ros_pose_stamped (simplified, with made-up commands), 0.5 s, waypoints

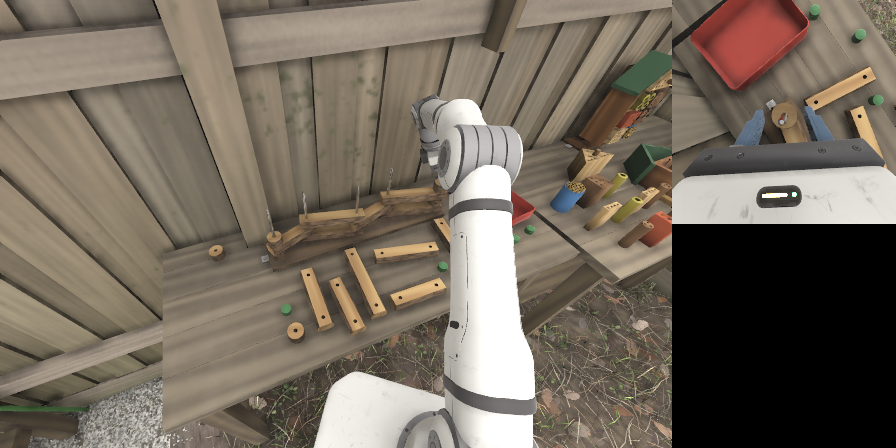R 760 43 156, 6 -42 -91, -99 -13 0, 58. Base. Head 16 48. Camera 0 172 713, 64 18 -74, 27 -96 0
pose: {position: {x: 0.7602, y: 0.0432, z: 0.1560}, orientation: {x: 0.734, y: -0.644, z: 0.164, w: 0.143}}
gripper: {position: 0.0576}
base: {forward: 0.0000, left: 0.0000, turn_left: 0.000}
head: {pan: 0.276, tilt: 0.838}

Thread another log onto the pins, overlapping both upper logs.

pose: {position: {x: 0.7352, y: 0.0314, z: 0.2456}, orientation: {x: 0.661, y: -0.729, z: 0.120, w: 0.131}}
base: {forward: 0.0001, left: 0.0000, turn_left: 0.000}
head: {pan: 0.274, tilt: 0.838}
